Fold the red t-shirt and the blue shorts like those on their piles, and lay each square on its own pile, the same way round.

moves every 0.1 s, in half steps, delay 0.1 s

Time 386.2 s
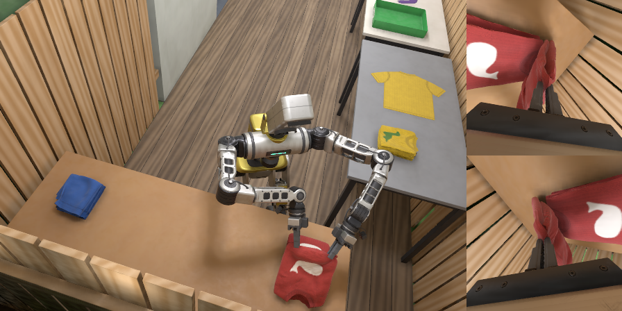C551 R595843411508569428545562564003e521792441 L627843402454569444503438421007e689797495

R506512522 L507514524
R504506514 L505508513
R500502504
L498500501
hold
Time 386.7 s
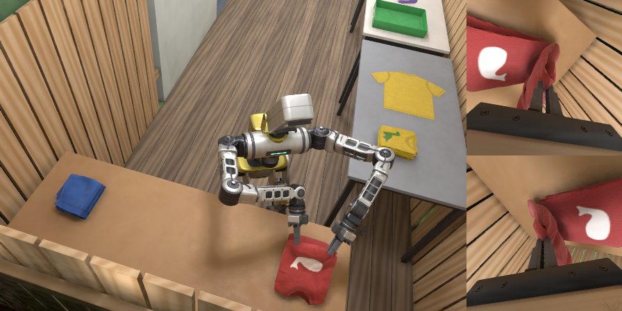C551 R596845415508569428545562564003e522792441 L628845405454569444503438421007e691798497

hold
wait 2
R503506510 L503508510
R506512519 L506514519
R507518524 L509518525
R507518524 L508516523
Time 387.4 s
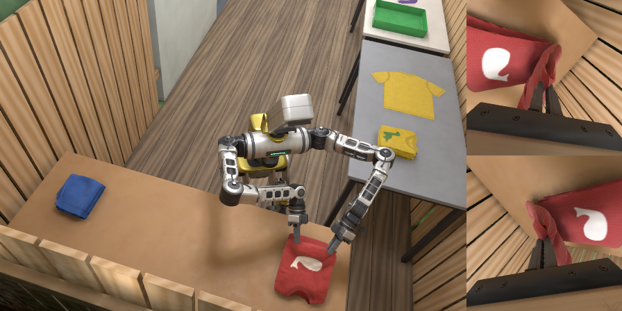C551 R597846417508569428545562564003e524793441 L629846408454569444503438421007e692798499

R506518522 L506518522
R506518522 L506518522
R506518522 L506518522
R507518521 L506518522
R506518519 L506520522
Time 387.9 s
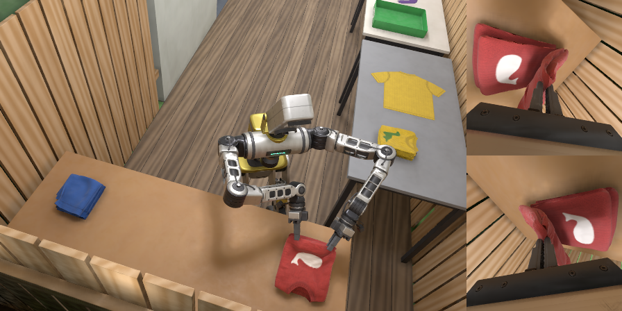C551 R598851423508569428545562564003e528795440 L631851414454569444503438421007e695800503

R505520520502500499500 L506520519
R505520520 L506520519502502499500
R505520520502500499500e514506501 L506518519
R506520519e514504501 L505520520502502499500
R505520520502498499500 L505520520502500499500
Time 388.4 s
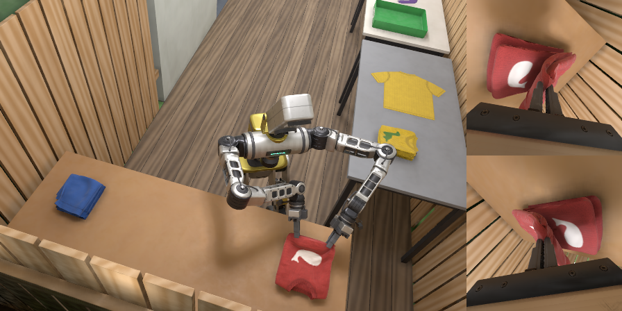C551 R600856428508570429545561565003e532798440 L632856419454570445502439421007e697802507

R505520520 L504520519502500499500
R505520520502500499500 L504520519503502498500
R506522519503500498500 L506522519
R506522518 L506522519
R504522519503498501500 L506522518502500499500e503502510
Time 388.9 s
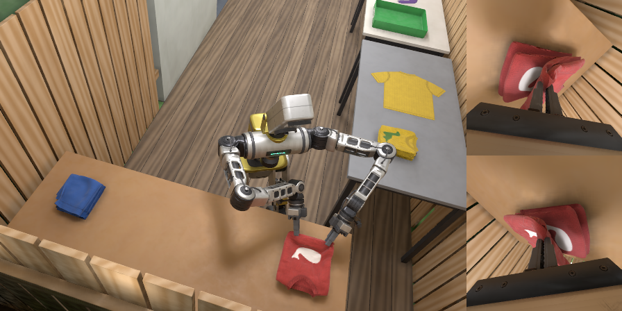C551 R601862434510571430545559567003e535801440 L633862424454571447501441420007e699804510

R504522519503498501500 L506524518504502500500e501500506
R504524519503500498500 L506524518504502500500
R506522518503500498500 L506522518
R504514511 L503514512502500499500
hold
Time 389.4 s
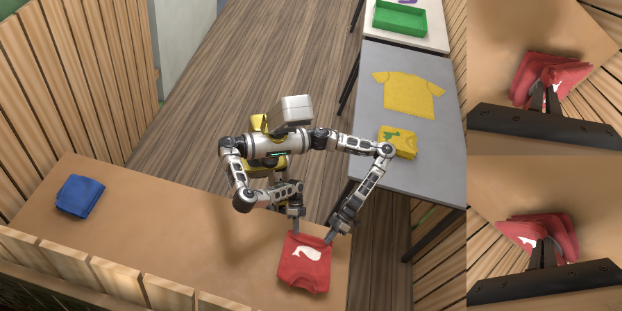C551 R603868439511573432545557569003e538805441 L635868429454573449500442418007e699805513

hold
hold
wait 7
R499502503 L502502503
R501504506 L504504507
R504506507 L505506509
